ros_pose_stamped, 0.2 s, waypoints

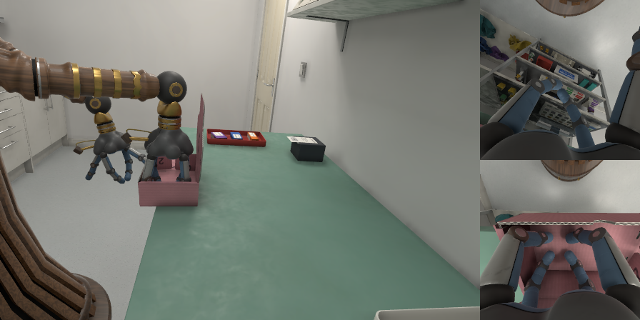R 512 -49 878, -1 -3 -100, 69 73 -3, 40, tips 0 -32 177, 29 -1 176, 0 27 175, -29 -1 176. L 323 215 779, 27 -12 -96, -90 33 -30, 195, tips 0 150 153, 8 0 178, 0 -140 161, -13 -8 177. Base. Camera 586 -800 1266, 15 92 -36, 99 -13 9
right_pose: {position: {x: 0.5122, y: -0.0493, z: 0.8782}, orientation: {x: -0.370, y: -0.929, z: 0.017, w: 0.001}}
right_gripper: {position: 0.0401}
right_thumb: {thumb_x: 0.0000, thumb_y: -0.0324, thumb_z: 0.1771}
right_index: {index_x: 0.0293, index_y: -0.0008, index_z: 0.1759}
right_middle: {middle_x: 0.0000, middle_y: 0.0273, middle_z: 0.1755}
right_ring: {ring_x: -0.0293, ring_y: -0.0006, ring_z: 0.1763}
left_pose: {position: {x: 0.3235, y: 0.2147, z: 0.7794}, orientation: {x: -0.564, y: 0.812, z: -0.128, w: 0.078}}
left_gripper: {position: 0.1954}
left_thumb: {thumb_x: 0.0000, thumb_y: 0.1502, thumb_z: 0.1532}
left_index: {index_x: 0.0079, index_y: 0.0003, index_z: 0.1776}
left_middle: {middle_x: -0.0004, middle_y: -0.1397, middle_z: 0.1607}
left_ring: {ring_x: -0.0126, ring_y: -0.0077, ring_z: 0.1766}
base: {forward: 0.0000, left: 0.0000, turn_left: 0.000}

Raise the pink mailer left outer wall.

right_pose: {position: {x: 0.5110, y: -0.0516, z: 0.8642}, orientation: {x: -0.366, y: -0.931, z: 0.000, w: 0.000}}
right_gripper: {position: 0.0478}
right_thumb: {thumb_x: 0.0000, thumb_y: -0.0334, thumb_z: 0.1781}
right_index: {index_x: 0.0344, index_y: -0.0005, index_z: 0.1788}
right_middle: {middle_x: 0.0001, middle_y: 0.0332, middle_z: 0.1785}
right_ring: {ring_x: -0.0340, ring_y: -0.0004, ring_z: 0.1783}
left_pose: {position: {x: 0.3278, y: 0.2140, z: 0.8062}, orientation: {x: -0.565, y: 0.814, z: -0.113, w: 0.069}}
left_thumb: {thumb_x: 0.0000, thumb_y: 0.1496, thumb_z: 0.1539}
left_index: {index_x: 0.0073, index_y: 0.0003, index_z: 0.1768}
left_middle: {middle_x: -0.0001, middle_y: -0.1394, middle_z: 0.1609}
left_ring: {ring_x: -0.0125, ring_y: -0.0075, ring_z: 0.1769}
